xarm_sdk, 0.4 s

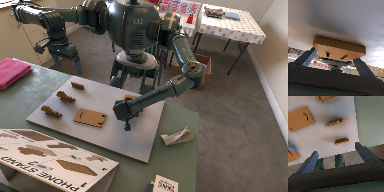R 374 -187 998, 0 0 -100, -4 -100 0, 106. L 365 124 851, -71 -9 -70, 13 -99 0, 104. Base. Camera 803 278 1418, -67 -14 -73, -29 95 9
right.set_servo_cartesian([374.0, -187.0, 997.8, -180.0, -0.1, -2.5])
right.set_gripper_position(816)
left.set_servo_cartesian([364.8, 124.0, 850.6, -179.9, 45.9, 7.4])
left.set_gripper_position(803)
base.move(0.0, 0.0, 0.0)

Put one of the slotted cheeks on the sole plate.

right.set_servo_cartesian([392.9, -194.9, 977.6, -180.0, 0.0, -26.4])
right.set_gripper_position(368)
left.set_servo_cartesian([370.0, 124.4, 861.6, -180.1, 45.9, 7.2])
left.set_gripper_position(850)
